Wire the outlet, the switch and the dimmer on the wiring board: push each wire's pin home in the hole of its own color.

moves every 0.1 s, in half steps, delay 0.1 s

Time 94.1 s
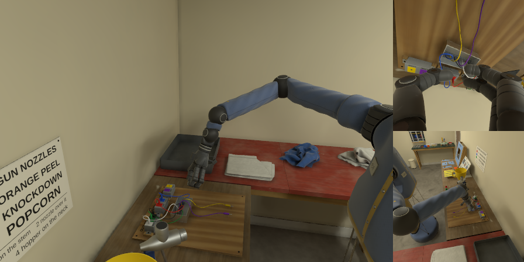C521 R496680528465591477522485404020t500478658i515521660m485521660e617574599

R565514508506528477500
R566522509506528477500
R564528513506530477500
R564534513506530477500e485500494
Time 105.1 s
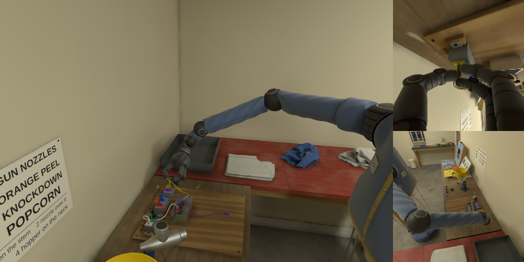C521 R464697561457567440581500442000t500488659i515512663m485504657e606591594

R501520496
R502522497
hold
hold
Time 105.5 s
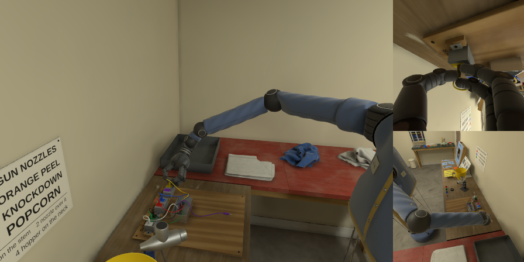C521 R464698561457567440581500442000t500488658i515512662m485504657e606592594

R502506497t500504498i500493496m500502502
R502494497t500499499i500499497m500508503
R502488497t500492500i500506498m500514504
R504482498t500490500i500509498m500516503
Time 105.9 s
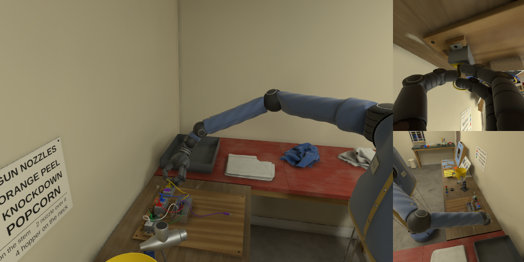C521 R464698561457567440581500442000t500488658i515512662m485505657e606592594

R507462505500502500500i500509500m500512502
R510446510502506497500m500505500
R520444506504514491500
R530450499506522485500
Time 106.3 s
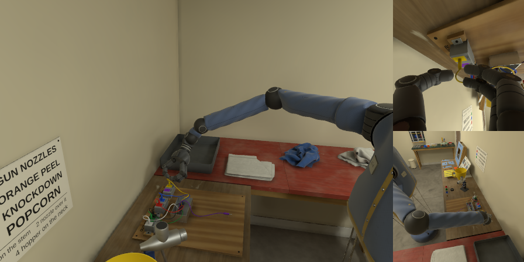C521 R465692563456568441580499440019t500479658i515520660m485521660e609588596

R542460485505526482500
R549466471506528480500
R552472463506528480500e534476514
R554476457508528478500e525474513
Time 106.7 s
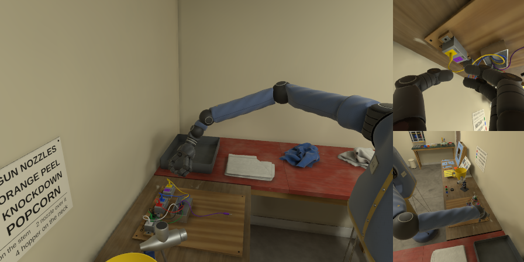C521 R474683561455576453566493426020t500478658i515521660m485521660e620582601

R556480454508528478500e518482505
R556482451505526479500e512484504
R557490449505526479500e504486501
R556492451506528477500e496484499
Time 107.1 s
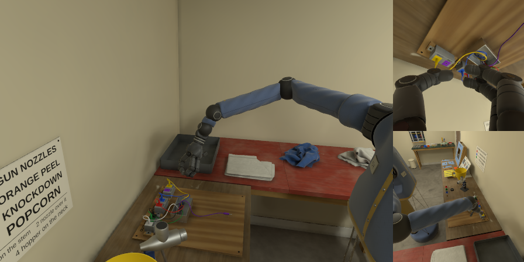C521 R484680553457583465550489414020t500478658i515521660m485521660e626577603

R555494448506528477500e486484495
R556500447506528477500e477486491
R555508445506528477500e472492488
R552508446506526477500e466490486
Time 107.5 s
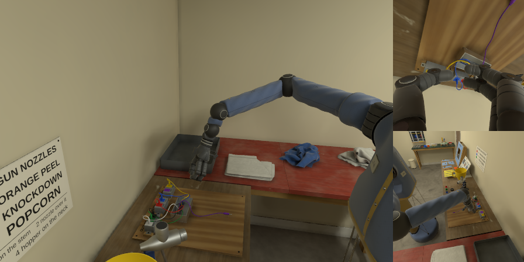C521 R498680542466591478525486404020t500478658i515521660m485521660e625573602

R553516444506526477500e458494483
R552518446508528478500
R553528444508528478500
R552534446506528477500
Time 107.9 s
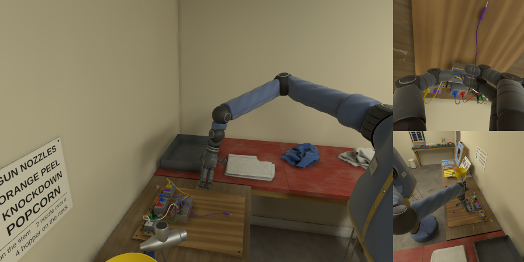C521 R510684531476597489502489401020t500478658i515521660m485521660e617571599

R552540449506528477500
R553546451506528477500
R554548460506526480500e449516475
R552546470504522483500e463516479
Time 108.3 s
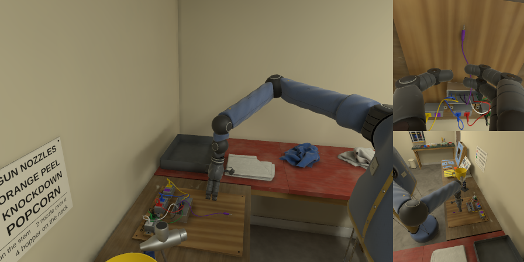C521 R522693521491599497479495402020t500478658i515521660m485521660e605574593

R546536483504516488500
R535526492503510492500
R519510496501504496500
hold
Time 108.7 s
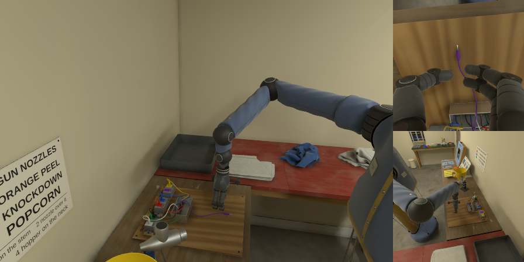C521 R531702517499600500466500406020t500478658i515521660m485521660e600577591

hold
hold
hold
hold
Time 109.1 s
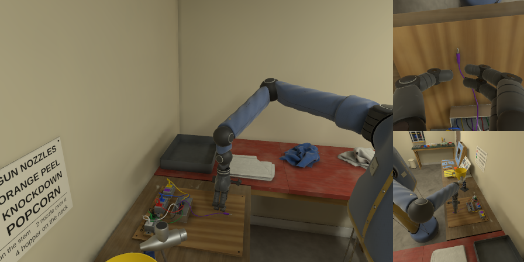C521 R532702517500600500466500406020t500478658i515521660m485521660e599577591

R506508495
R512520494500498500500
R512532494
R512536494502498501500
